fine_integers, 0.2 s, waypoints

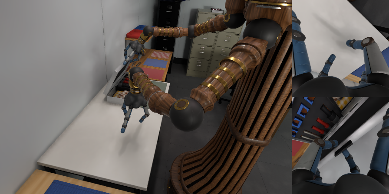R 792 -349 1117, 53 0 -85, 85 0 53, 27, tips 0 -24 179, 146 0 158, -1 23 178, -146 0 158. L 583 224 975, 0 0 -100, -98 19 0, 59, tips 0 40 179, 144 0 160, 0 -39 179, -146 0 158. Base. Camera 385 1026 1640, 15 -84 -53, -98 -21 6
79204,-34918,111723,19018,19031,5498,2685,0,-2380,17890,14576,0,15785,-52,2266,17841,-14600,-20,15763,58264,22415,97488,-19979,24197,32,5936,0,3955,17900,14367,0,15971,-22,-3941,17877,-14597,0,15755,0,0,0

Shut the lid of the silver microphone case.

76165,-35051,110223,18838,18841,5774,2729,0,-2331,17933,14597,0,15790,-47,2381,17854,-14591,-21,15770,58264,22418,97546,-20012,24228,101,5929,0,3919,17899,14669,0,15695,-22,-3891,17880,-14642,0,15770,-4,-62,-2
